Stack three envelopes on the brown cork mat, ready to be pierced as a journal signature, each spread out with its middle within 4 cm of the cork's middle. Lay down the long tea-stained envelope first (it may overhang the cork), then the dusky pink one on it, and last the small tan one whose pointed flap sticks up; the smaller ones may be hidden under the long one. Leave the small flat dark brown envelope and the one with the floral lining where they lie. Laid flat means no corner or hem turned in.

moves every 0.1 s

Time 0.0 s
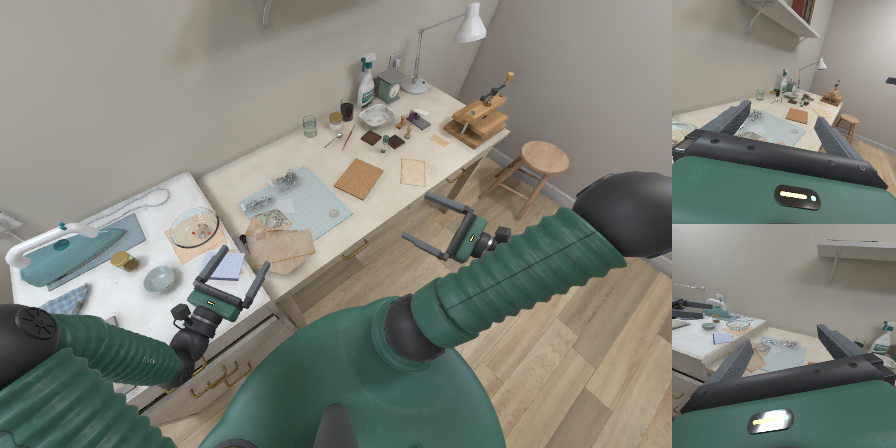C560 R552634335418507556551466579110e583556284 L444649312534507594594506466110e418566249

R500498498 L500499499
B500497500
B501490500
L501498499 B502481501
R503501502 B503471501
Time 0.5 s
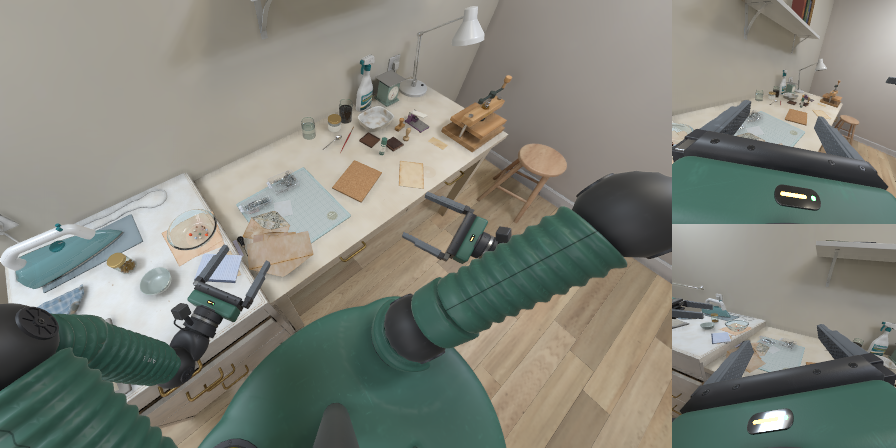C559 R553633335418507557551465579110e584556284 L445649313534507594594505466110e419566250

B504462501
B504454501
B505448501
B506443502
B506439502
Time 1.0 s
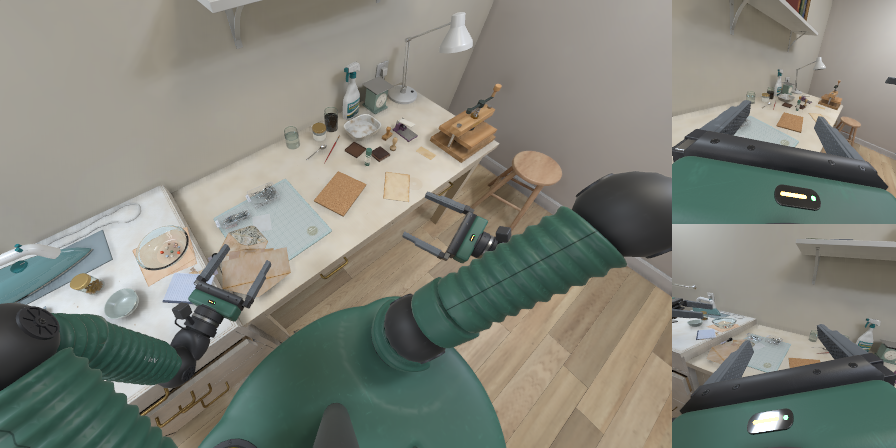C559 R552634335418507556551466579110e581557282 L445649313534507594594506466110e417566247

B506436502
B506435502
B506434502
B506435502
B506438501
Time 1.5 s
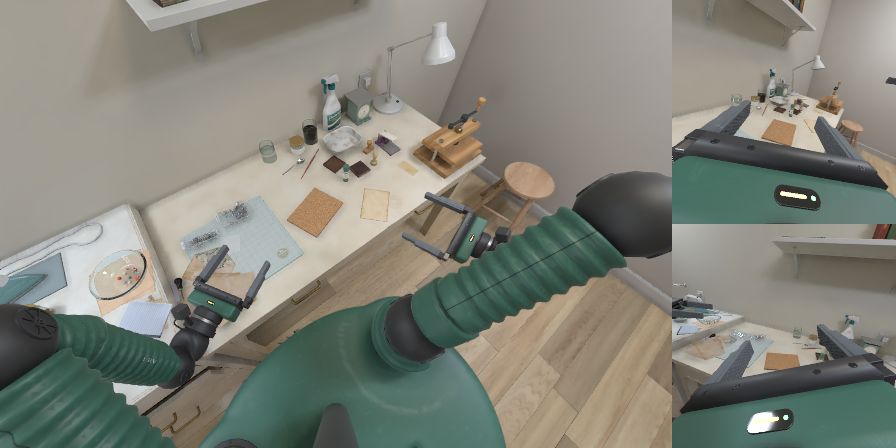C560 R552634335418507556551466579110e580556281 L444649312534507594594506466110e415566246

B506442501
B505448502
B504455502
B504462501
B503470500
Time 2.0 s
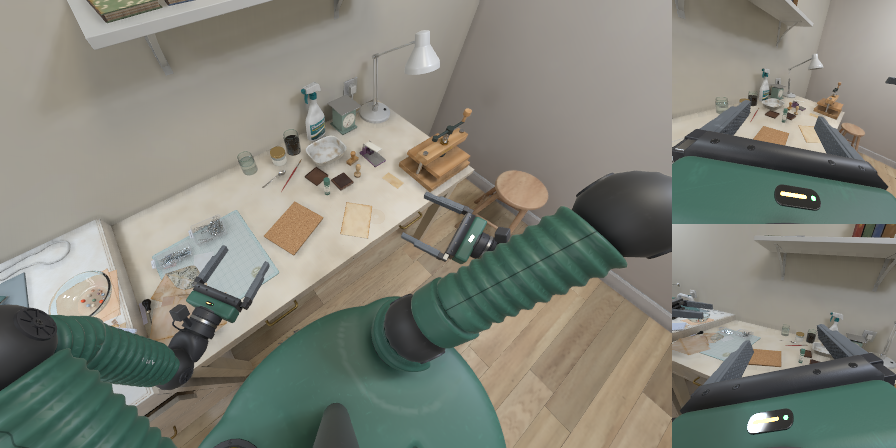C560 R550634334418507556551466579110e579556281 L443649312533507594594506466110e415566246

L497499497 B502479500
B501489501
hold
hold
hold
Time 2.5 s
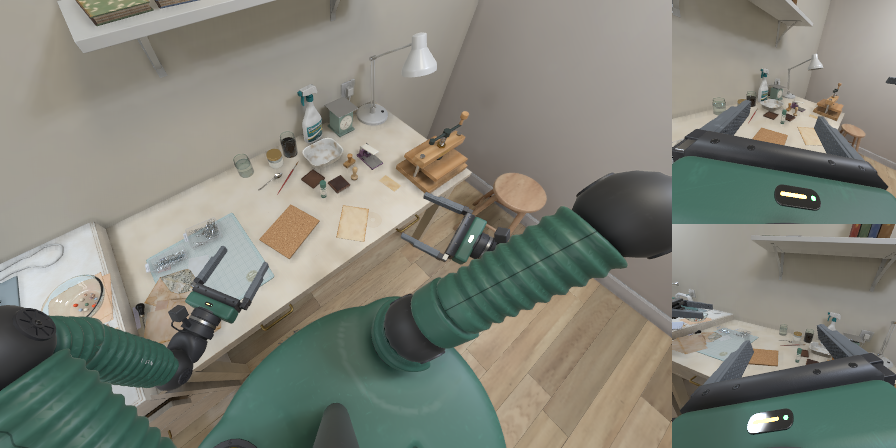C560 R551634334418507556551466579110e581556283 L443649312533507594594506466110e417566248

hold
hold
hold
hold
hold
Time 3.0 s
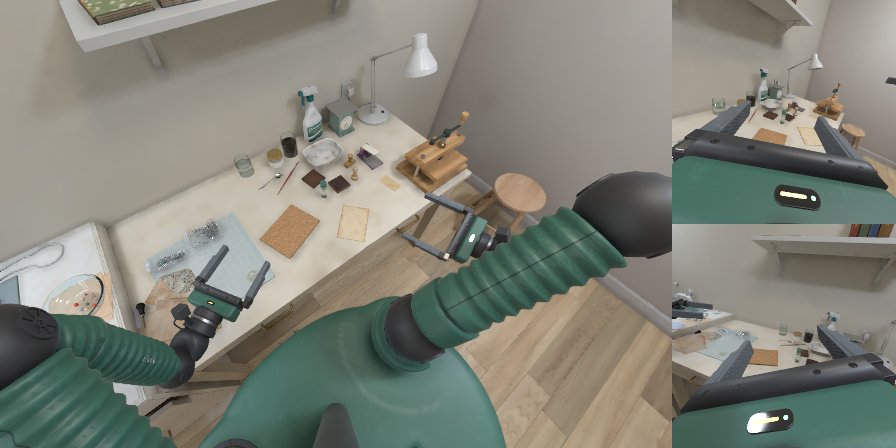C560 R552634335418507556551466579110e582556283 L444649312534507594594506466110e418566249

hold
L495499496500499497460
L489500495499497495460
L482502492498495491460
L476503489497494488460
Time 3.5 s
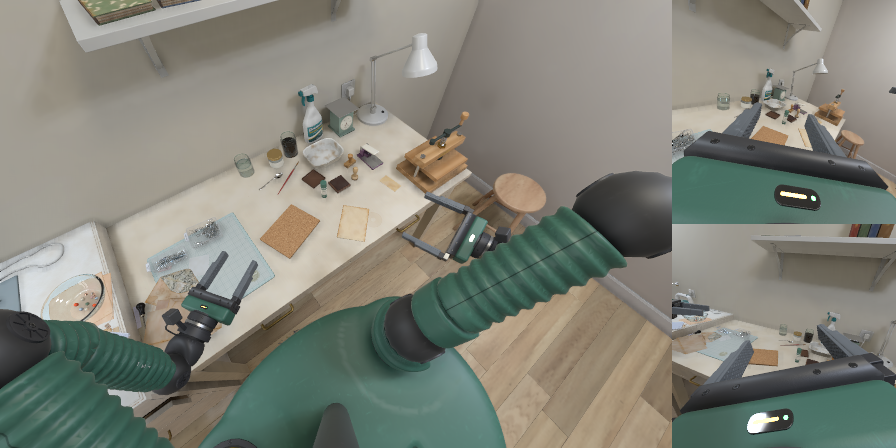C560 R551634335418507556551466579110e582556284 L438650310529506595596495471069e415567247

L472504488497493486460
L470505487497492485463
L470506486496491484500
L471506485496491484500
L472507484497491484500
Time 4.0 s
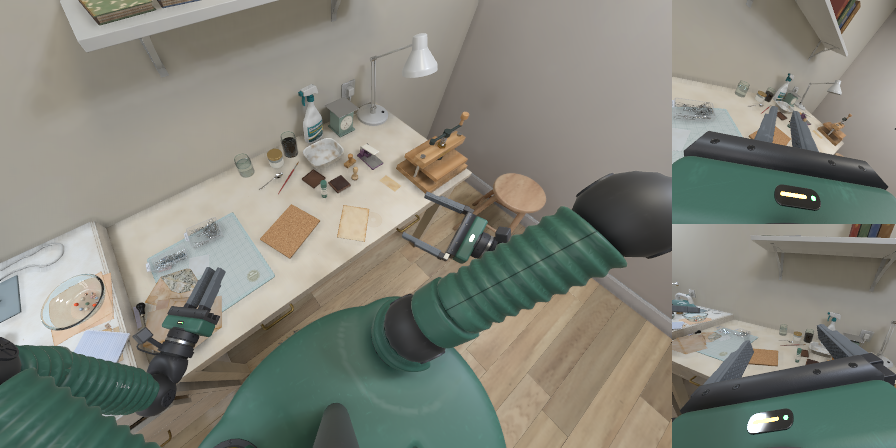C560 R552634335418507556551466579110e583556284 L423653303516506599593466487024e407571242

L472508484497491484500e487507491
L472509483496492484500e489506490
L473510482496492485500e489506488
L474510481496491485500e489507488
L475511479496491484500
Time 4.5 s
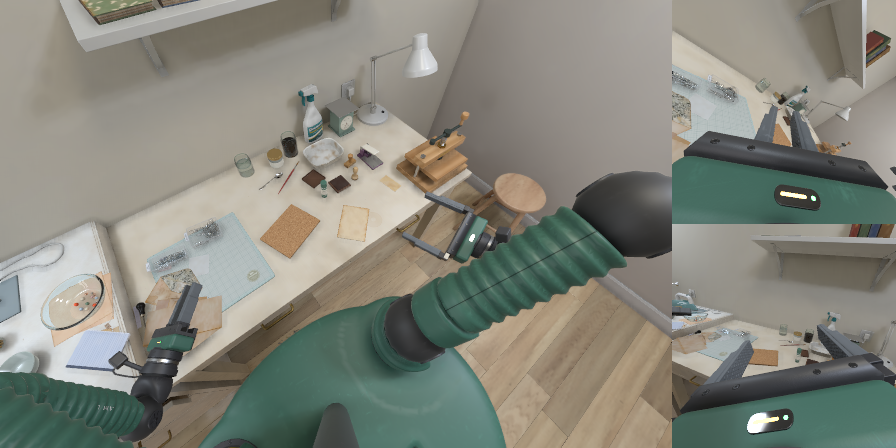C560 R552634335418507556551466579110e583556284 L408659294502510599580440504024e400575236

L477513478497492484500
L479515478497492484500
L480515477496491484500
L481515476496491485500
L483516475496491485500
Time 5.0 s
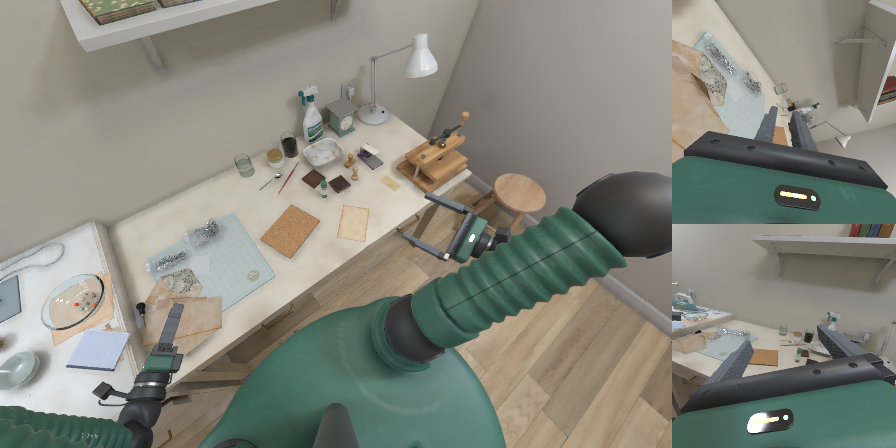C560 R552634335418507556551466579110e583556284 L397668282491518598557420520024e394579228

L485517475496492484500
L487518475496492484500
L488519474496492485500e493508491
L490519473496491485500
L492519473496491484500
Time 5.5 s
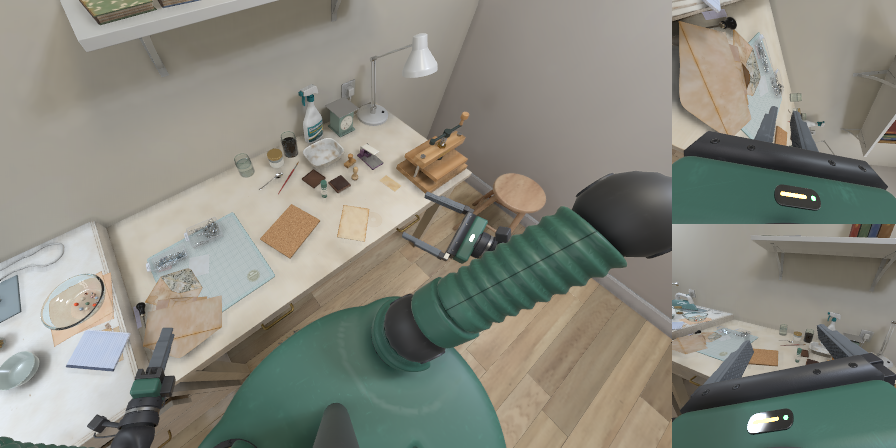C560 R552634335418507556551466579110e583556284 L391678268482528594527409532024e389584221

L494519472496492484500
L495520472496492484500
L495523472496492484500
L495526473496492485500
L492531478497494489500
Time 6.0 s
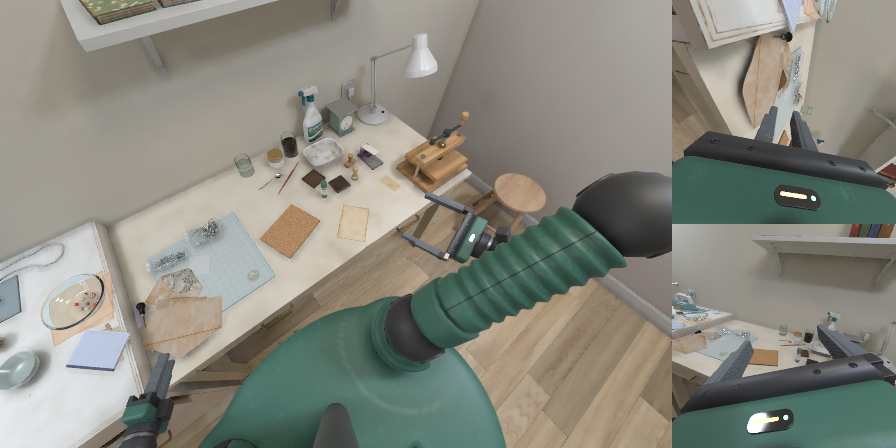C560 R552634335418507556551466579110e583556284 L388692254479540589495408540024e385590214

L490534485498496493500e490528496
L492527492
L495517497
L497507499
hold
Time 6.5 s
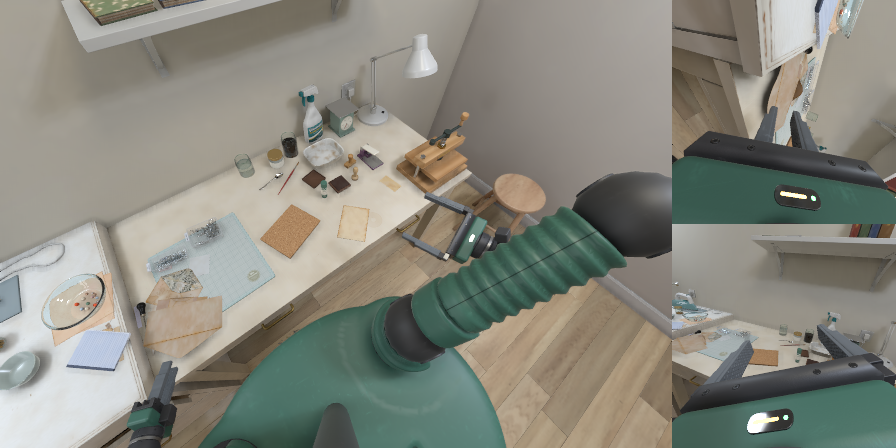C560 R552634335418507556551466579110e583556284 L385703251478542588490409540024e382601212

hold
L501499500
L500500500
L499506501
L498513502
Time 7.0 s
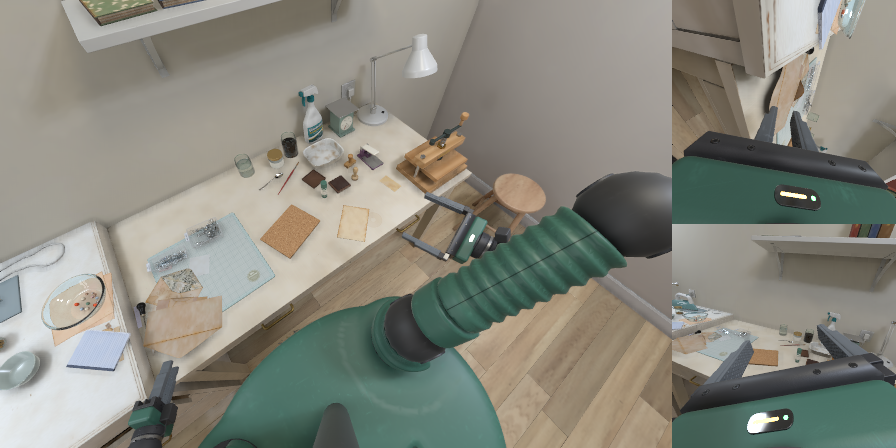C560 R552634335418507556551466579110e583556284 L384705252478542588490409541024e382602212

L497520504
L496523506
L496517509
L496508513
L496502516e502500514
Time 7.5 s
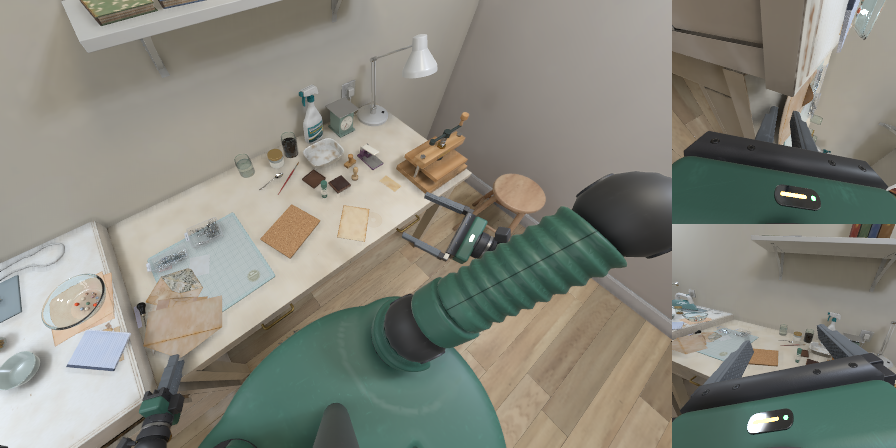C559 R552634335418507556551466579110e583556284 L382713257478542588490409540024e381611213

L496499517e502496513
L496498517e502496511
L497498514500499500476e501496506
L499499505e501499504
L500499500500500500500e500500500
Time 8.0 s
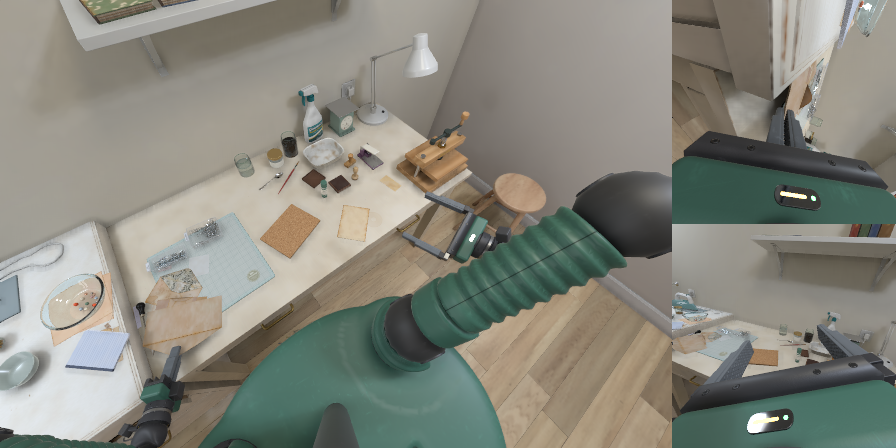C560 R552634335418507556551466579110e583556284 L381712263478542588490409541002e382608218

L500500499e500501501
L500501499e500503501
Le500503500
hold
hold
hold
